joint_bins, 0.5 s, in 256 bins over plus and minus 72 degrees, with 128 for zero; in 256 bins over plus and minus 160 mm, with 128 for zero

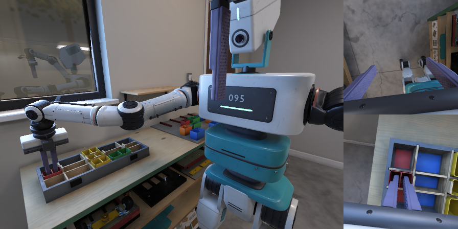R joints 81 2 74 48 -81 -85 43, 573 -541 75, 1 -24 -97, -100 0 -1, 13. L joints 153 22 -124 79 -35 101 -136, 414 150 413, 0 0 -100, 0 -100 0, 128. Torso joints 381. Base. Camera 633 196 443, -69 -68 -26, -70 72 -2

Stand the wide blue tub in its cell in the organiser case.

127 111 128 176 127 120 97 33 128 128 128 129 128 127 128 255 130 128 128 128
